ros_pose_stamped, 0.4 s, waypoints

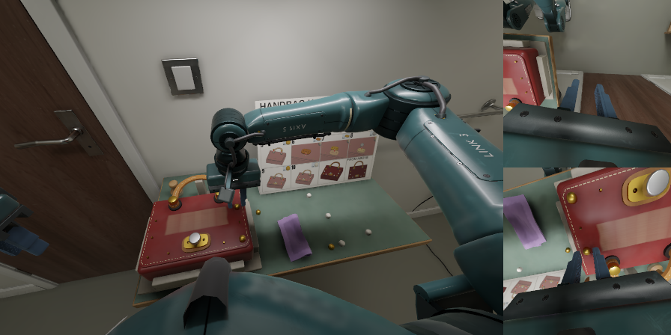R 383 -23 112, 0 0 -100, -1 100 0, 22. L 307 350 173, 0 1 -100, 16 99 1, 30. Base. Head -10 43. Camera 111 -15 483, 72 -13 -68, -18 -98 0
right_pose: {position: {x: 0.3830, y: -0.0234, z: 0.1117}, orientation: {x: 0.004, y: -1.000, z: 0.001, w: 0.002}}
right_gripper: {position: 0.0220}
left_pose: {position: {x: 0.3065, y: 0.3499, z: 0.1732}, orientation: {x: 0.081, y: 0.997, z: 0.004, w: 0.002}}
left_gripper: {position: 0.0301}
base: {forward: 0.0000, left: 0.0000, turn_left: 0.000}
head: {pan: -0.176, tilt: 0.751}

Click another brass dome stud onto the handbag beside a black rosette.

right_pose: {position: {x: 0.3829, y: -0.0234, z: 0.1034}, orientation: {x: 0.004, y: -1.000, z: 0.004, w: 0.001}}
left_pose: {position: {x: 0.3063, y: 0.3495, z: 0.1723}, orientation: {x: 0.087, y: 0.996, z: 0.002, w: 0.000}}
base: {forward: 0.0004, left: 0.0004, turn_left: 0.000}
